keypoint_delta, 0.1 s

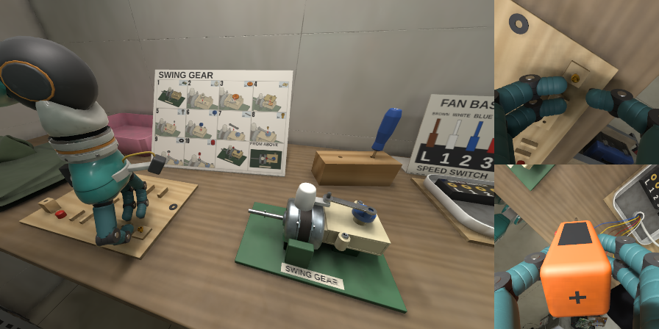R 354 -31 111, 0 100 2, 80 -1 59, 36, tips 0 -26 145, 12 26 146, -12 27 146. L -206 250 193, 0 100 -1, 25 0 -97, 17, tips 0 17 130, 12 -17 130, -12 -17 131. Base. Head 5 32. Camera 287, 0 53 85, 100 0 0

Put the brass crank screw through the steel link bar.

R500499500512500509488500491t500528489i500475491m500474490 L500504500t500499500i500501500m500500500 E500500
